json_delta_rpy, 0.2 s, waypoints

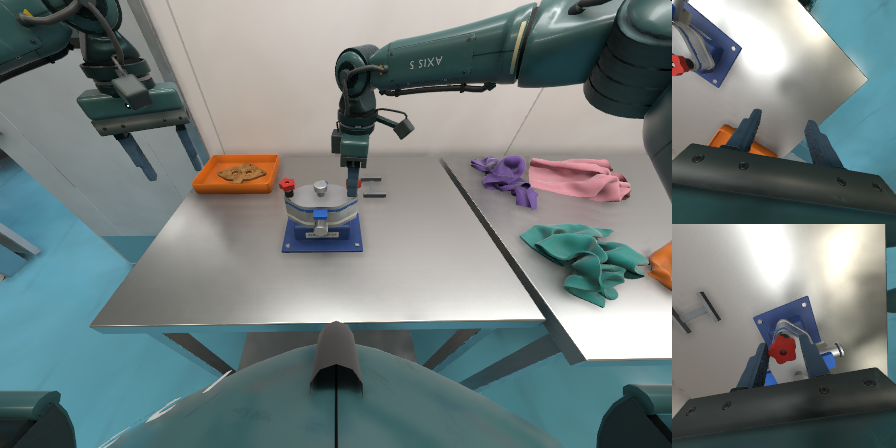R 521 -37 153, 0 0 -100, -99 13 0, 42. L 458 284 232, -1 0 -100, -46 89 1, 60. Base. Head 0 45. Camera 111 0 436, 71 0 -70, 0 -100 0

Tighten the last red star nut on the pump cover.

{"right": {"position": {"x": 0.0, "y": 0.0, "z": 5.0}, "rotation": {"roll": 0.0, "pitch": 0.0, "yaw": -0.2}}, "left": {"position": {"x": 0.0, "y": 0.3, "z": -0.2}}, "base": {"forward": 0.1, "left": 0.0, "turn_left": 0.0}}
